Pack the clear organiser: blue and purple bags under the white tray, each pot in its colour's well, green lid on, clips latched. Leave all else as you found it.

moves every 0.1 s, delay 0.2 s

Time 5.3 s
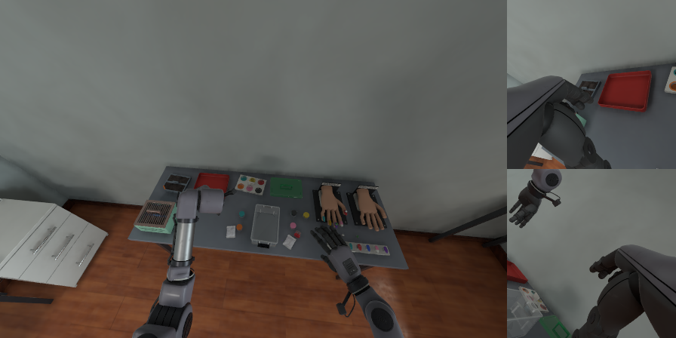C551 R559669300472563572466423554096t515488623i526605624m505606625r484606622l460602603e583647172 L452666341500600504563502423096t515512623i526395624m505394625r484394622l460398603e445648246 E506551

R495518475490489494500
R497513481493492495500
R499508488495495497500
R500504495
R500501499499499500500
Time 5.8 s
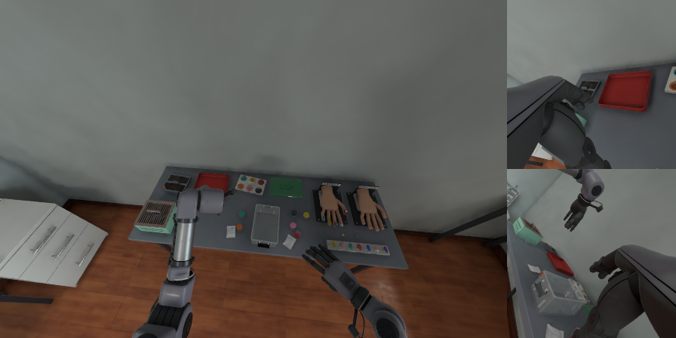C551 R553680281467580550442441556096t515488623i526605624m505606625r484606622l460602603e587641166 L451665339500600504563503423096t515512623i526395624m505394625r484394622l460398603e443647244 E506551

hold
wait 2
L499500500
L497501501502499501500
L492503503505498503500
L488505505508497504500
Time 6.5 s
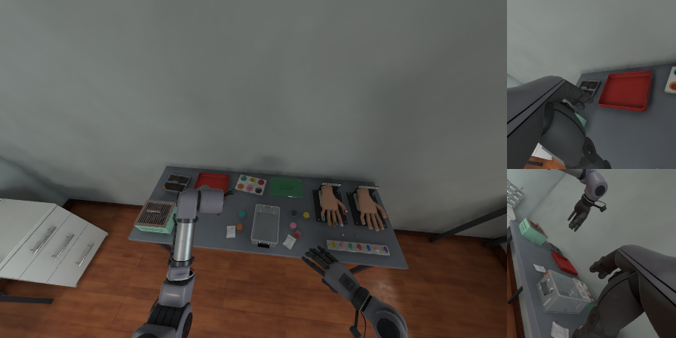C551 R553680281467581548441442556096t515488623i526605624m505606625r484606622l460602603e588641165 L451665339500600504563503423096t515512623i526395624m505394625r484394622l460398603e443647244 E506551

L482505506511497506500
L477505507514497508500
L474503507517497510500
L472501506520498511500
L471497505522500512500
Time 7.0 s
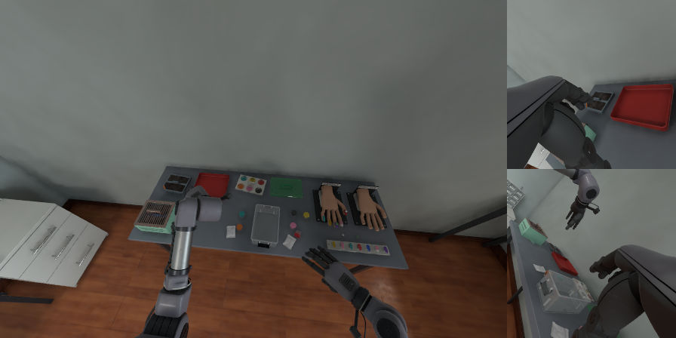C551 R553680281467581548441442556096t515488623i526605624m505606625r484606622l460602603e588641165 L442667343489597522566523428096t515512623i526395624m505394625r484394622l460398603e441649239 E506551

L470492504525503514500
L473486502526507515500
L480480498527512516500
L488477495526517516500
L498477490525522516500
